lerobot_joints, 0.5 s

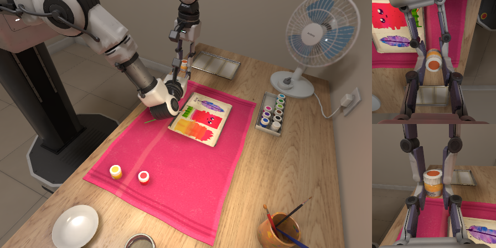R joints 97 -20 63 100 -86 33, 581 156 899, -17 99 0, 99 17 0, 27. L joints 136 -14 95 14 -41 86, 581 159 934, 0 1 -100, -100 5 0, 28. Torso joints 620. Camera 819 -437 1301, -22 64 -74, 91 41 9
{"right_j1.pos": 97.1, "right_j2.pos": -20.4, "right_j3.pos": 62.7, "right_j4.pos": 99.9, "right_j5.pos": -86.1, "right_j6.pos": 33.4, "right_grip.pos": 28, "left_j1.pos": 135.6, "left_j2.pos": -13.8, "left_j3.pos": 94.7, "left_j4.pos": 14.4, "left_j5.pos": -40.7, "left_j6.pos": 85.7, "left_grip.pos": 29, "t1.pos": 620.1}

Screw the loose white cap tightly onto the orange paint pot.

{"right_j1.pos": 97.0, "right_j2.pos": -20.4, "right_j3.pos": 62.6, "right_j4.pos": 100.0, "right_j5.pos": -86.3, "right_j6.pos": 33.4, "right_grip.pos": 18, "left_j1.pos": 135.4, "left_j2.pos": -13.6, "left_j3.pos": 94.6, "left_j4.pos": 14.8, "left_j5.pos": -40.7, "left_j6.pos": 23.1, "left_grip.pos": 0, "t1.pos": 620.1}
